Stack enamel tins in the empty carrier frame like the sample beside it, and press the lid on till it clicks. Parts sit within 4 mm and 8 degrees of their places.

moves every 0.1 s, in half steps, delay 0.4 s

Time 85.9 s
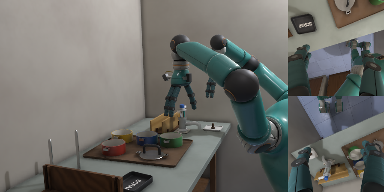C508 R587547581500600499428499430126t500425646i512574647m488574647e640518626 L534550508499600501572500569126t500575645i512426647m488426647e569523450

hold
R500496500 L500496500
R502488498e486506504 L500488500e483502496
R502478498e479504505 L502478500e473498494
R500468500e482494503 L500468498e473488494
R500458500e485482496 L500458498e477478497
R502450498e493470491 L502450500e482470501
R500448500502500500500e501460490 L502448500500500502500e492462503
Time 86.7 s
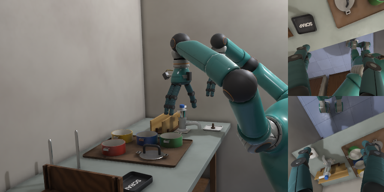C508 R588545581500600499428499430126t500425646i512574647m488574647e639518626 L535548508499600501572500569126t500575645i512426647m488426647e567524449

R500452500e505454491 L500452500e502456502
R502456500e507456493 L500456500e502456500
R500458500500500502500e505458495 L500458500e500458500
R500456500e505458495 L500456500e500458498
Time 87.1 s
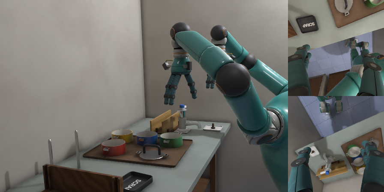C508 R588534581500600500428499430126t500425646i512574647m488574647e636512625 L535537508499600501572500569126t500575645i512426647m488426647e562517449

R502456498e507456493 L500456500e500458498
R502454498e507454491 L502456500502500500500e500458498
R500460500e507458493 L502458500e497460496
R500460500e507458493 L500458498e497460496
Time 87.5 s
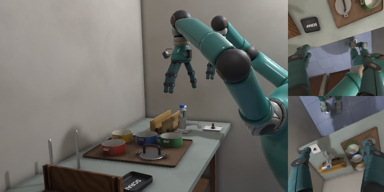C508 R588525581499600500428499430126t500425646i512574647m488574647e637504624 L535528508498600501572501569126t500575645i512426647m488426647e563509449

R502456500e507456491 L500458498e497458496
R502456498e507456491 L502460500e497458496
R502456498502500500500e508456489 L502456500500500502500e497456496
R500458500e510456488 L500456498e501454494
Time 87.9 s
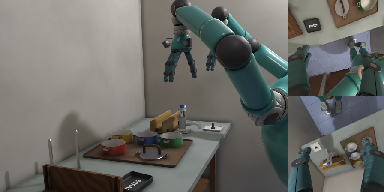C508 R588516581499600500428499430126t500425646i512574647m488574647e639495622 L535518508498600502572500569126t500575645i512426647m488426647e563500449

R500458500e510458488 L500458498e507448495
R500460500e510460488 L500460500e512444496
R500464502e512464486 L498464500e518440495
R499474504498500500500e514468486 L498474502500500498500e522440497
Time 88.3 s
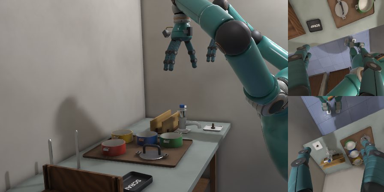C508 R588505580499600501428500430126t500425646i512574647m488574647e640485620 L535508507498600502572500569126t500575645i512426647m488426647e562490448

R495486505498500498500e512476488 L497484505e520446499
R493498505498500498500 L495496507498500498500e509468505
R495506505 L495504505
hold
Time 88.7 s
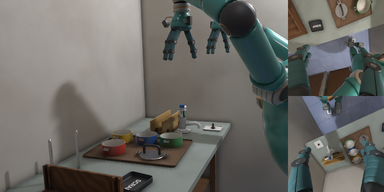C508 R588497580499600501428500430126t500425646i512574647m488574647e643476617 L535500507498600502572500569126t500575645i512426647m488426647e565478447

hold
hold
hold
B500502502
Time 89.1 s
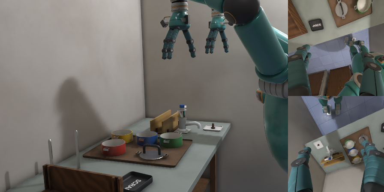C508 R587498582500600499428499430126t500425646i512574647m488574647e644473615 L534500509500600500572500569126t500575645i512426647m488426647e567470448

B501506506
B501511512
B502517518
B502522524
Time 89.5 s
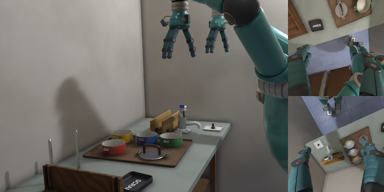C508 R587497581500600499429499430126t500425646i512574647m488574647e644473615 L534499508499600500572500569126t500575645i512426647m488426647e567471448

B502526528
B503530532
B503533535
B503534538
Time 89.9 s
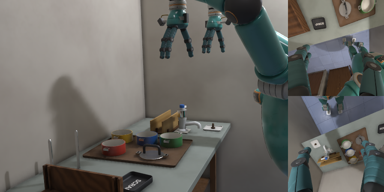C508 R579497573500600499432499426126t500425646i512574647m488574647e634473610 L530499497499600500569500573126t500575645i512426647m488426647e566471438

B503535539
B503536539
B503535537
B503533535
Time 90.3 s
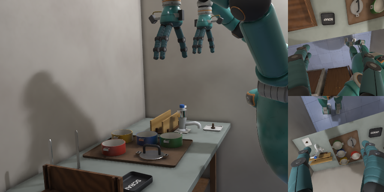C508 R563497555500600499440499420126t500425646i512574647m488574647e614473598 L522500475499600500560500580126t500575645i512426647m488426647e565471420

B502530533
B502526529
B502523525
R502498502 B502518519
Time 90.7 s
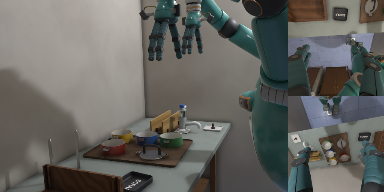C508 R550497536500600499449499414126t500425646i512574647m488574647e599473586 L518499452499600500552500585126t500575645i512426647m488426647e565471404

B501512513
B501506507
hold
hold
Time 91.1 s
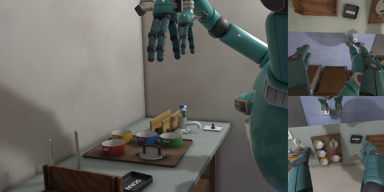C508 R541497519500600499456499410126t500425646i512574647m488574647e584473572 L516499433499600500545500590126t500575645i512426647m488426647e567471388

hold
hold
hold
E495501
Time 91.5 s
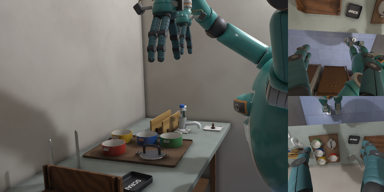C508 R539497516500600499458499409126t500425646i512574647m488574647e580473568 L516499429499600500543500590126t500575645i512426647m488426647e568471384

E476503
E448506
E415510
E386514
